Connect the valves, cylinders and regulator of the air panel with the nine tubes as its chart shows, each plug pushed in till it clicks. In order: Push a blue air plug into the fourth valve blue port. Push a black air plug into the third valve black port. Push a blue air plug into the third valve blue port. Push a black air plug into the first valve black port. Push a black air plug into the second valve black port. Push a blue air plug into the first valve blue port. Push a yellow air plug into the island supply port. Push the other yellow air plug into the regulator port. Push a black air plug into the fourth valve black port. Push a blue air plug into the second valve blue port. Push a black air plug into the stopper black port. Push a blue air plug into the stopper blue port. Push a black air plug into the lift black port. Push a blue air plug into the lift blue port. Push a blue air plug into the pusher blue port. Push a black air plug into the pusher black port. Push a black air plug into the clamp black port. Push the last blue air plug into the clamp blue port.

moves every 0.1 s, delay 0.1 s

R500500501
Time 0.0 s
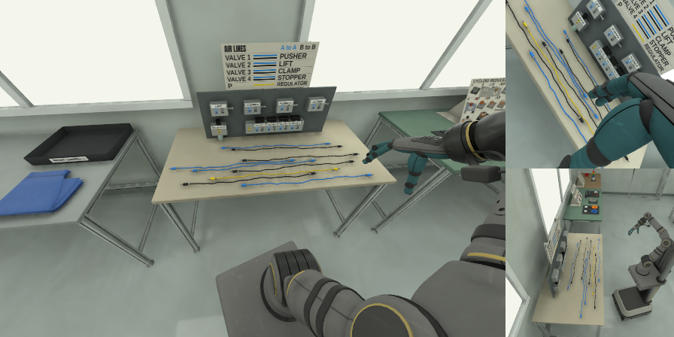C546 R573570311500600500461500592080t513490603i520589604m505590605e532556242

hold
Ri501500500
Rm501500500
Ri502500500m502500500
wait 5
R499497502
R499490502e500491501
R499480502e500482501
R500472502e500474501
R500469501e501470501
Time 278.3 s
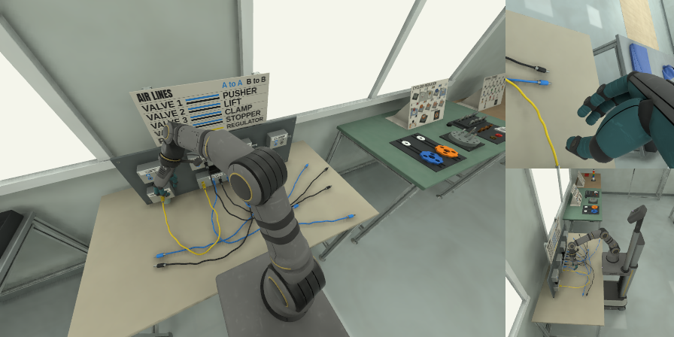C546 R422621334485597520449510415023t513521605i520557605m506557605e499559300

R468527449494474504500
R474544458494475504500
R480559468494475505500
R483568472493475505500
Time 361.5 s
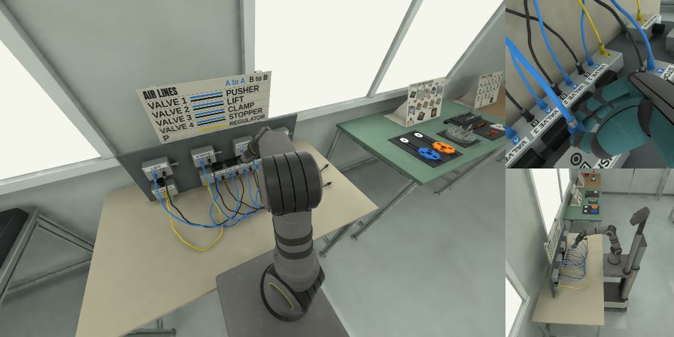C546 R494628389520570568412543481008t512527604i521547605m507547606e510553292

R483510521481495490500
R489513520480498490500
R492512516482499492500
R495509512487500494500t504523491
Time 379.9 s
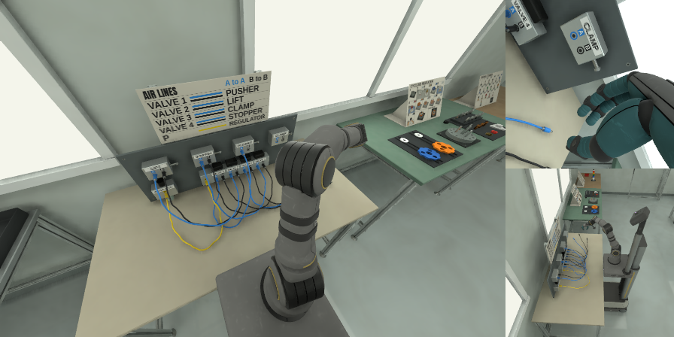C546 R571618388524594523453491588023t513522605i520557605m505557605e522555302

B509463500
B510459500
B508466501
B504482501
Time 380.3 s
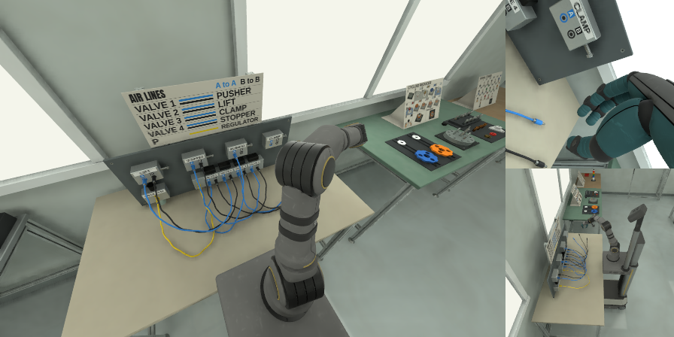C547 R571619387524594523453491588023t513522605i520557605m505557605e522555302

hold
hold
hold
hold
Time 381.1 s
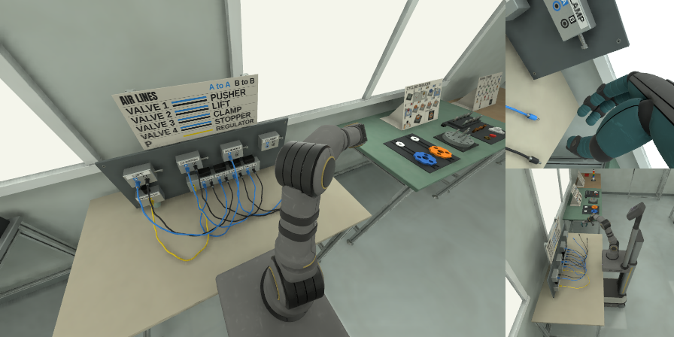C546 R571618388524594523453491588023t513522605i520557605m505557605e522555302

R513535501
R520551501
R525564500
R528572500
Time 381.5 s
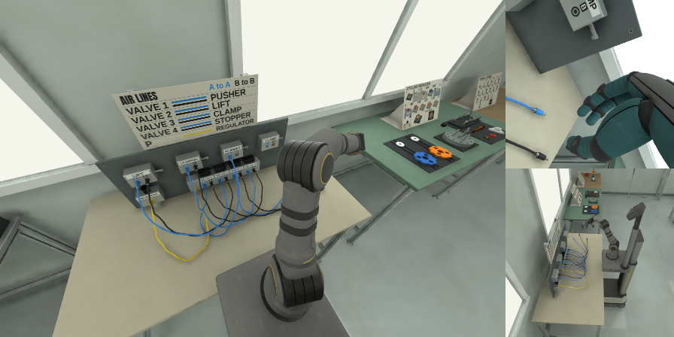C546 R576631388524594523453491588023t513522605i520557605m505557605e524559308

R529575500e523536539
R529576500e526541539
R529576500
R528575500
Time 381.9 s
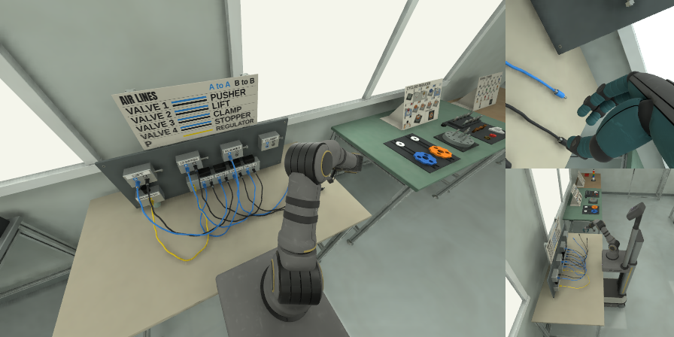C546 R585654388524594522453491588023t513522605i520557605m505557605e532571320

R524571500501500500500
R519564500
R512550500
R506535500
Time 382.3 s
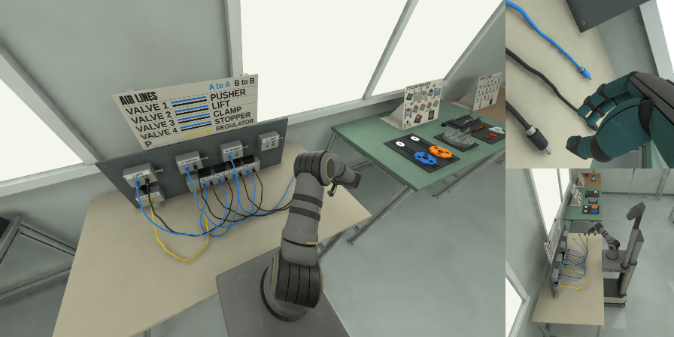C546 R591674388523594523453490588023t513522605i520557605m505557605e540584327

R502519500
R500509500
hold
hold
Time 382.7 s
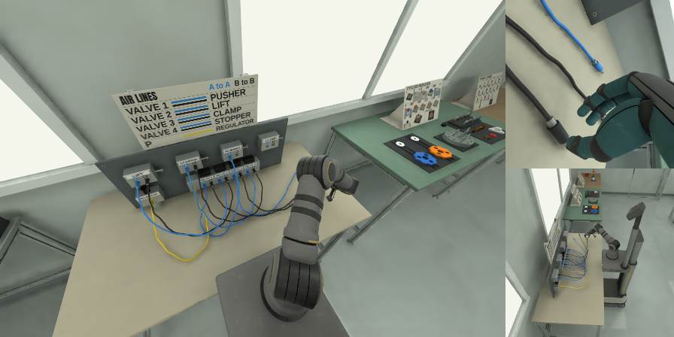C546 R592679388524594523453490588023t513522605i520557605m505557605e542587328

hold
R500504500
R499509500
R499515500499501500500
R498519500
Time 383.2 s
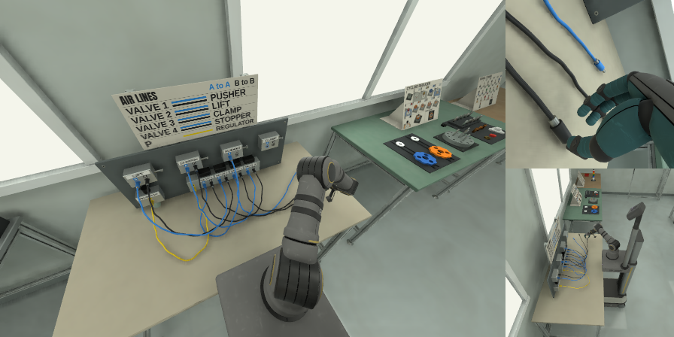C546 R592681388524594523453490588023t513522605i520557605m505557605e542588328

R499519501
R499516500500501500500
hold
hold
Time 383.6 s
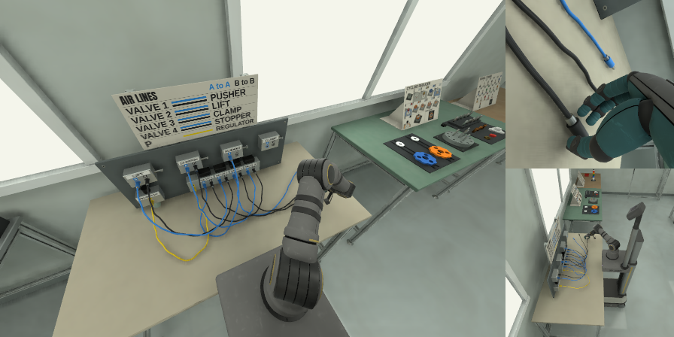C546 R592687388524594522454491588023t513522605i520557605m505557605e543591329

hold
hold
Rt500502500i500497500m500497500
Rt501504500i500495500m500495500
Ri500494500m500495500
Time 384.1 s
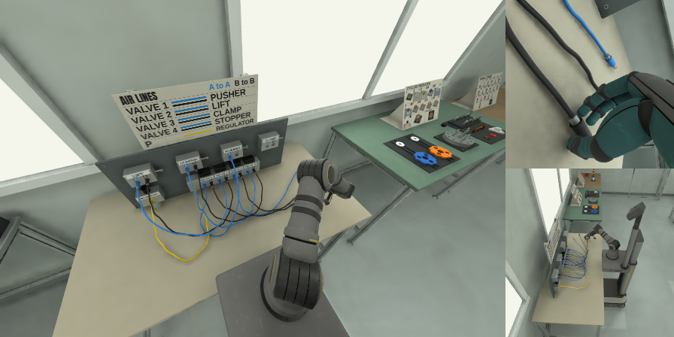C546 R592687388524594522454491588019t512523604i520555606m505555605e543591329

Rt501505500i500494500m500495500
Rt501505500i500494500m500495500
Ri500494500m500495500
Rt500501499i500498499m500499499
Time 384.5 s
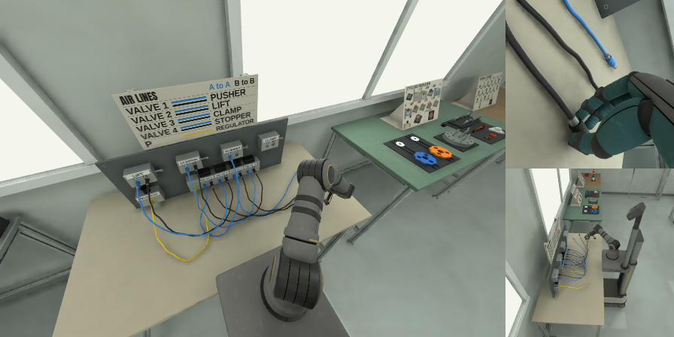C546 R592687388524594522454491588012t513526605i521550606m505550606e543591329

R500502500t501510497i499495498m500496498
Rt502519493i498491496m499493496
Rt503524490i497488495m499490495
R500500500
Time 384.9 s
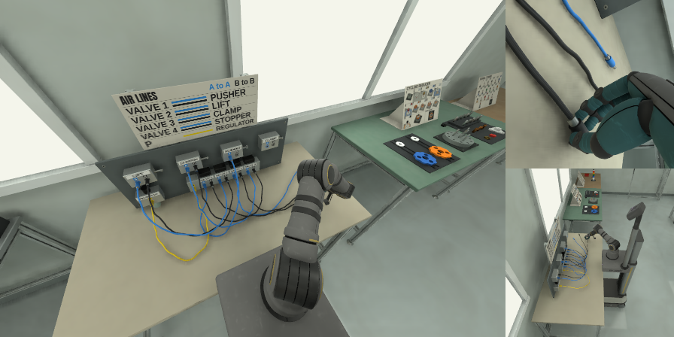C546 R592687388524594523454490588009t512528604i521549606m505549605e543591329

R500496500t503522491i497487495m500490495
R500490499
R500480495
R499472488500501499500t502515495i499491497m499493497
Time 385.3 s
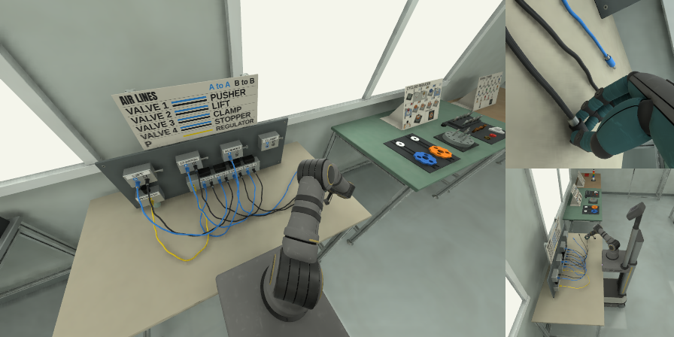C546 R592685388524594522454491588008t512528604i520549606m506549605e543590329

R497470471501502497500e486468489
R495472454501503496500
R494477438501503494500t502517494i498490496
R493480430501503494500t503519493i498489496m499491496
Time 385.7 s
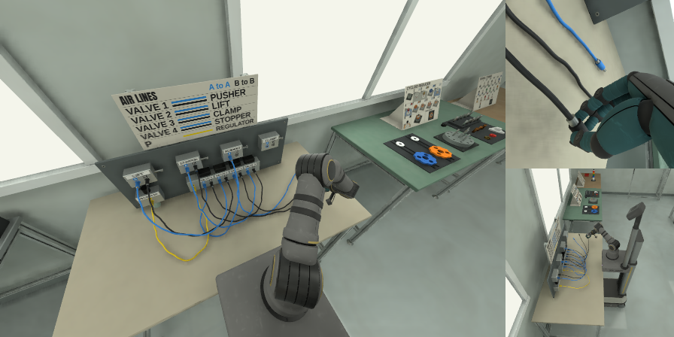C546 R591677379527593523456491589009t512528604i520549606m505549605e539579325

R489480434501500494500t503521492i498488496
R484479445502496494500t503522491i498488495m499490495
R475477465502489494500i497488495
R467474484502483494500e476479485
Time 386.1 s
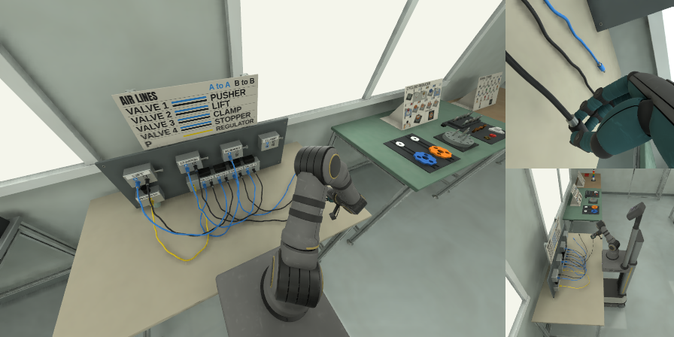C546 R588671360534591525455492589008t512528604i521549606m505549605e535569317

R462472498502478494500e463490496
R458471506501475495500e453500505
R458471509501473495500e447508510
R458470511502473495500e445514512
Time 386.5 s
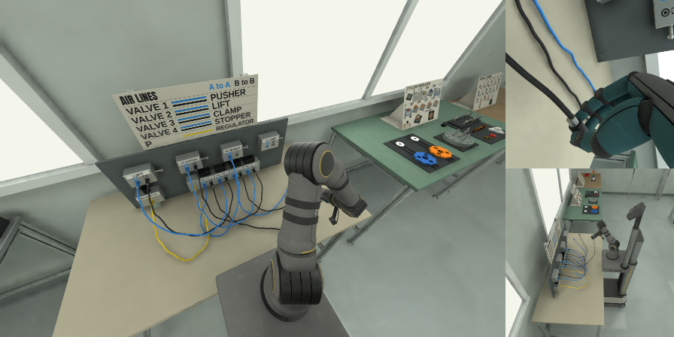C546 R575661359532588535434494575008t512528604i520549606m505549605e523566317

R458470511502473495500e445520512
R457469511503473495500e445525511
R456469512502473495500e447528508
R454469512503473495500e450530505
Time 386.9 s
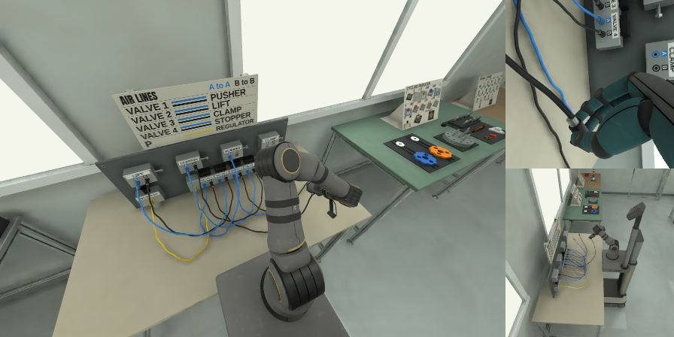C546 R564653362527586544417497556008t512528604i520549606m505549605e507573320

R449471514503473497500e455523498
R443472516503473498500e461513490
R437474518503473500500e467502482
R432474519503474501500e471495477
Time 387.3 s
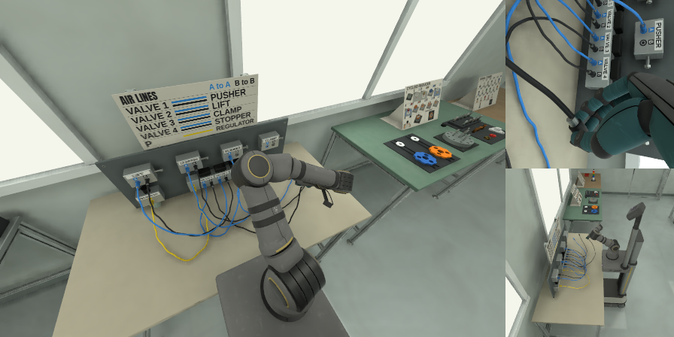C546 R548644366516584552405499531008t512528604i520549606m505549605e493578318

R430475519504474502500e474493475
R429474519504475502500e478493476
R428475520504474502500e481494478
R428476520503474502500t503516495i498491497m500494498e485495481
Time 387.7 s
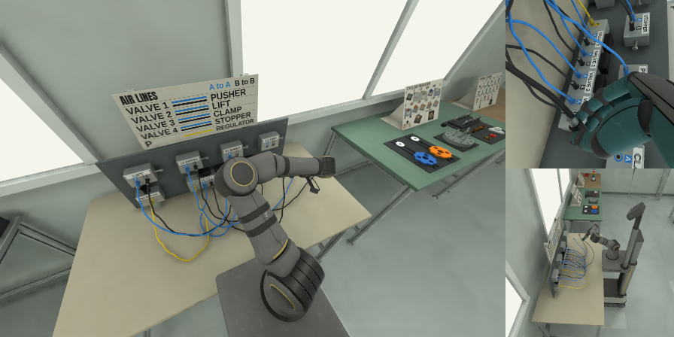C546 R527636372500582558400497504008t512528604i520549606m505549605e486576311

R427478520503474502500t503518494i498490496m500493497e488497484
R427481520503475503500t503520492i498489495m500492496e490499488
R430485521502476502500t504522491i498487495m500490495e493502494
R435489521500478501500t503520492i498488495m500491496e496505501
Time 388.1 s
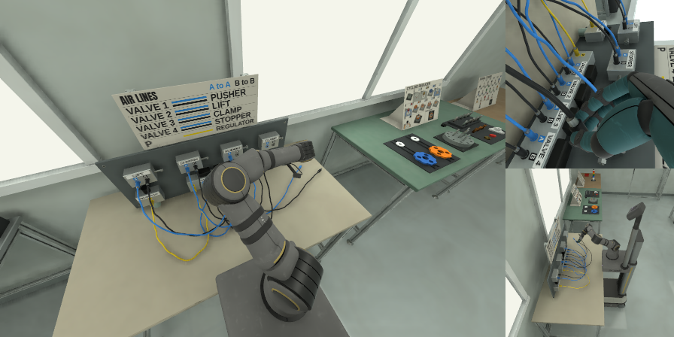C546 R504630379483580558403496478008t512528604i520549605m505549605e482575307

R448497522493483499500t504522491m499490496
R462503522487489496500e507510517
R476509522482494494500e513510523
R485512522480498492500i498487495e516513526
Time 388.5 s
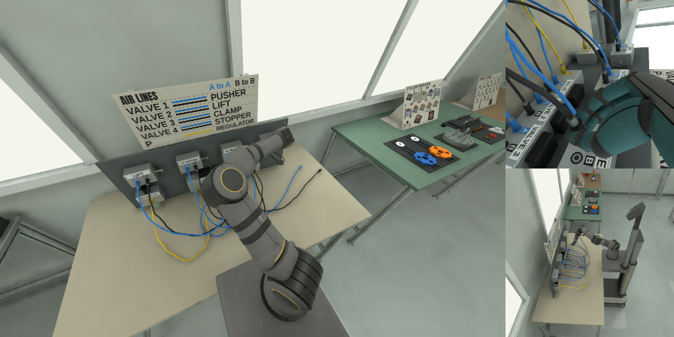C546 R488629385475584548408495461008t512528604i520549605m505549605e483578310

R491511518482500493500e515512523
R495509513486500494500e513510518
R497505507
hold
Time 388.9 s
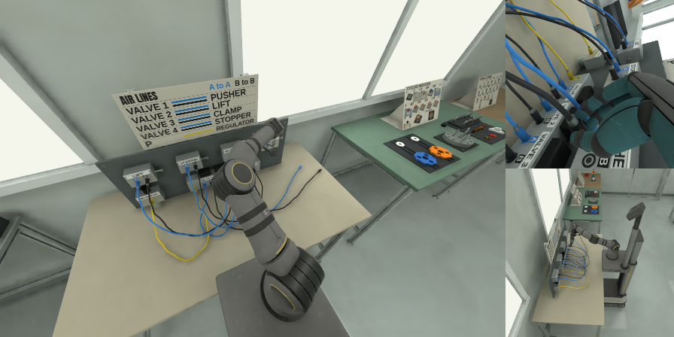C546 R485632390481593531408495461008t512528604i521549606m504549605e488581317

Rt503519493i497489496m500492496
R501500501500501500500t502516495i497491497m501494497
hold
Rm500494497
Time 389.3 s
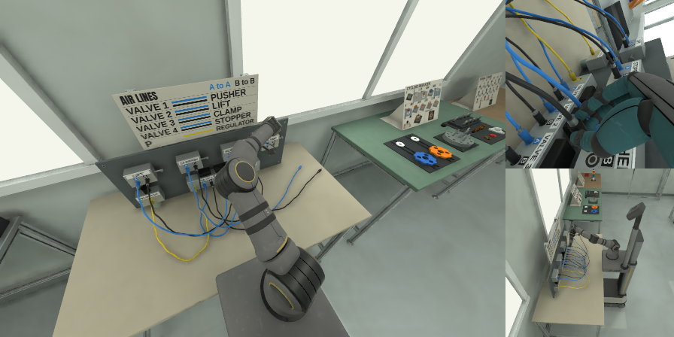C546 R485633390482594529408495461009t512527605i520549606m506549605e488582317

hold
hold
hold
hold
